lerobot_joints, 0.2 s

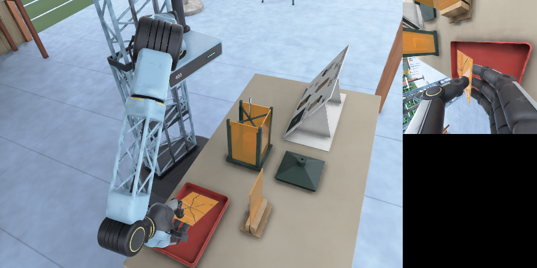R joints 38 66 -22 70 33 89 7, 544 -464 112, -16 63 -76, 18 -74 -65, 0, tips 0 -13 175, 30 9 178, 0 9 177, -30 9 178. Torso joints 530. Camera 993 -726 927, -54 49 -68, 74 67 -10
{"j1.pos": 38.1, "j2.pos": 66.0, "j3.pos": -22.3, "j4.pos": 70.2, "j5.pos": 33.3, "j6.pos": 89.2, "j7.pos": 7.2, "grip.pos": 0, "thumb_x.pos": 0.0, "thumb_y.pos": -12.9, "thumb_z.pos": 174.8, "index_x.pos": 30.3, "index_y.pos": 8.8, "index_z.pos": 177.7, "middle_x.pos": 0.0, "middle_y.pos": 8.9, "middle_z.pos": 177.3, "ring_x.pos": -30.3, "ring_y.pos": 9.1, "ring_z.pos": 177.9, "t1.pos": 530.5}

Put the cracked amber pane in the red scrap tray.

{"j1.pos": 39.0, "j2.pos": 68.2, "j3.pos": -22.0, "j4.pos": 67.8, "j5.pos": 33.5, "j6.pos": 88.9, "j7.pos": 7.1, "grip.pos": 0, "thumb_x.pos": 0.0, "thumb_y.pos": 3.9, "thumb_z.pos": 166.6, "index_x.pos": 30.3, "index_y.pos": 0.6, "index_z.pos": 174.3, "middle_x.pos": 0.0, "middle_y.pos": -1.6, "middle_z.pos": 172.4, "ring_x.pos": -30.3, "ring_y.pos": 0.4, "ring_z.pos": 173.7, "t1.pos": 530.5}
